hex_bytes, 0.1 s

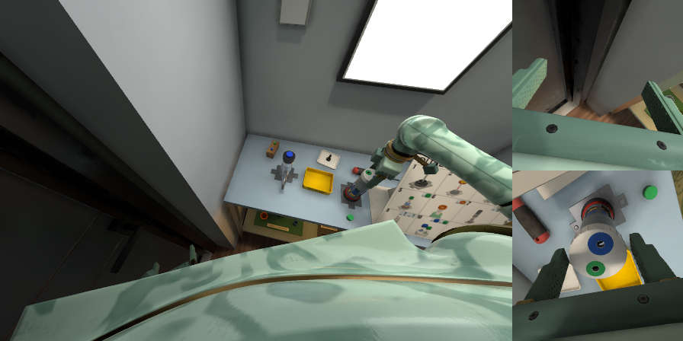R 403 511 303, 1 100 -1, -50 0 -87, 71. L -276 647 62, -36 61 70, 89 0 45, 110. Base. Camera 671, 0 84 54, 100 0 0

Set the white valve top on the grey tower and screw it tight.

8008008008058046BD5B1800800800800800800000800800800
